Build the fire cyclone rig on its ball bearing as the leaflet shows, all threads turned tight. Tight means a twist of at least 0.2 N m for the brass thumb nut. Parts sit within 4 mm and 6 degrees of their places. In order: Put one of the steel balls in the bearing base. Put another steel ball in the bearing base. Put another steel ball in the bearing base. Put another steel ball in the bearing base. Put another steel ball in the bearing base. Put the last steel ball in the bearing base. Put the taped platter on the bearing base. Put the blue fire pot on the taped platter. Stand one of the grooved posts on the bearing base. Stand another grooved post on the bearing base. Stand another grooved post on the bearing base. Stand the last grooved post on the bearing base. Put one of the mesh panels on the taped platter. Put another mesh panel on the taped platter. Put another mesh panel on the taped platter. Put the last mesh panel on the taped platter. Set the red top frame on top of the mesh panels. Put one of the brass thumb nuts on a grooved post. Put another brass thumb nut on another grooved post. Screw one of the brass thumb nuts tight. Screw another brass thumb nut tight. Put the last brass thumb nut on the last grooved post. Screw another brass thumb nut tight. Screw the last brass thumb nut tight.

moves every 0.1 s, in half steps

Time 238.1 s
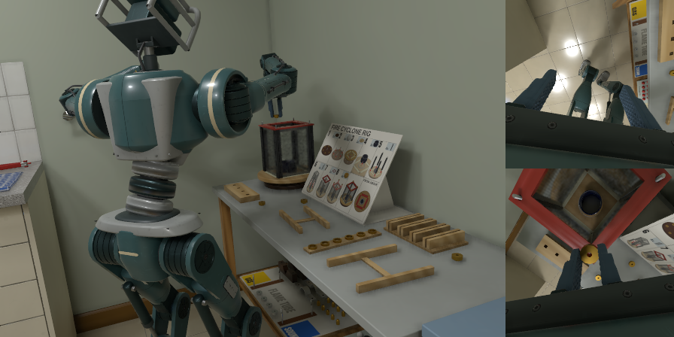C512 R523542682507598519595499470023e526502598 L410536653500600500599500486091e339507643

R500520508
R501506502
hold
hold
hold
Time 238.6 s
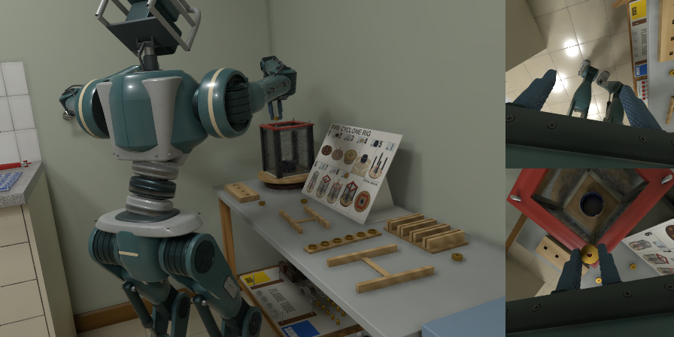C512 R523543683507598520596499470023e525503598 L410536653500600500599500486091e339507643

R499502496
R498504492
R499506490
R499506490
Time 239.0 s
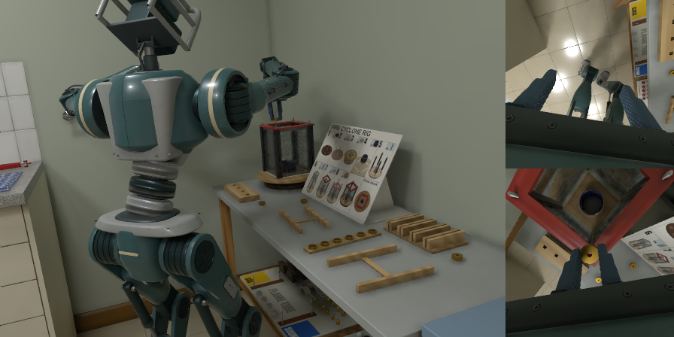C512 R522544682507598520595499470023e527504597 L410536653500600500599500486091e339507643

R497506490
R497504490
R497504490e512496490
R495506491
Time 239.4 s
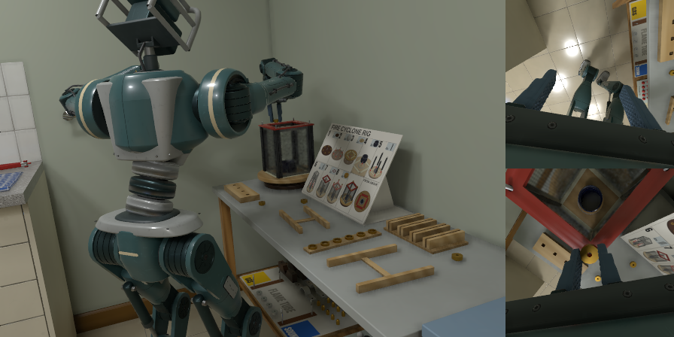C512 R522546680507598520596499470023e530504595 L410536653500600500599500486091e339508643

R497506490
R497506490
R498508494
R499510498
